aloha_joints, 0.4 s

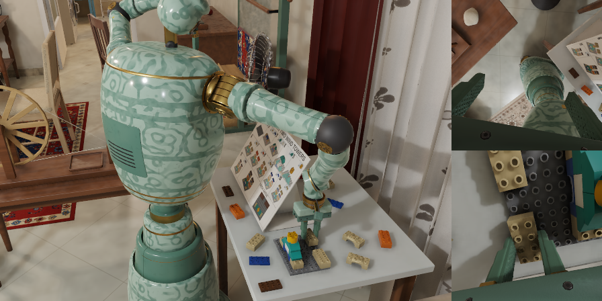R joints 54 92 -107 118 -140 46 159, 221 -455 32, -2 -1 -100, -81 59 1, 30. L joints 130 54 -84 124 -105 133 -154, 351 222 487, 1 1 -100, 1 -100 -1, 110. Torso joints 334. Base. Camera -748 -947 932, 66 58 -49, 65 -76 -1
[2.276, 0.951, -1.469, 2.168, -1.837, 2.328, -2.683, 1.00, 0.950, 1.609, -1.872, 2.066, -2.447, 0.803, 2.774, 0.28, 0.334, 0.000, 0.000, 0.000]

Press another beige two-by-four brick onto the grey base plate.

[2.276, 0.951, -1.469, 2.168, -1.837, 2.328, -2.683, 1.00, 0.946, 1.607, -1.873, 2.070, -2.458, 0.803, 2.785, 0.00, 0.334, 0.000, 0.000, 0.000]
